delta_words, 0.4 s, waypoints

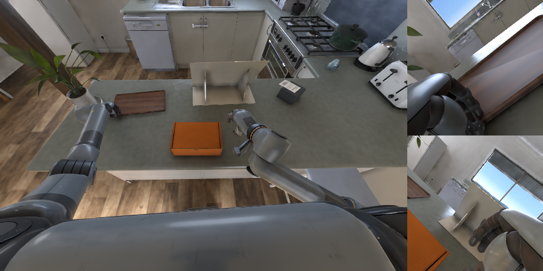R 125 460 344, -11 91 41, -25 -42 87, 35, tips 16 21 123, 26 72 125, 6 73 124, -15 73 121. L -529 633 559, -3 98 21, 15 21 -97, 3, tips 18 -39 121, 24 -58 124, 6 -59 124, -14 -58 122. Base. Head -4 57. Camera 651, 0 84 54, 100 0 0

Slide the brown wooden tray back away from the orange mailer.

R right 0 tipaway 0 open 1t500500500i500500500m500500501r500500500 L right 15 up 1 away 1 tipnear 1 close 3t500496499i500503499m500501500r500503499 B500500500
